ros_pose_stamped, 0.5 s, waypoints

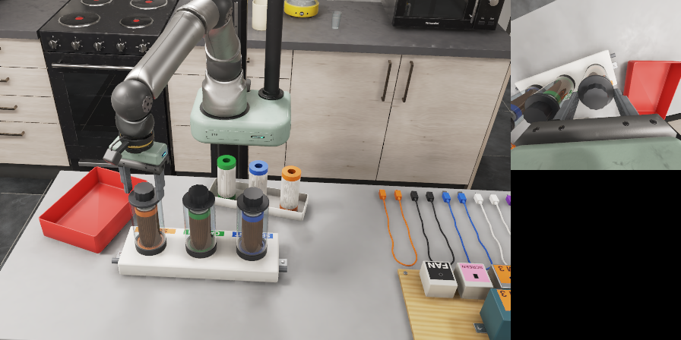R 651 -113 206, 0 0 -100, -22 -97 0, 66. Base. Camera 1514 161 911, -81 -3 -59, -5 100 2
pose: {position: {x: 0.6510, y: -0.1134, z: 0.2064}, orientation: {x: 0.994, y: -0.113, z: -0.001, w: 0.000}}
gripper: {position: 0.0659}
base: {forward: 0.0000, left: 0.0000, turn_left: 0.000}

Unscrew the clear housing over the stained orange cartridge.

pose: {position: {x: 0.6513, y: -0.1136, z: 0.2070}, orientation: {x: 0.994, y: -0.113, z: -0.001, w: 0.000}}
gripper: {position: 0.0113}
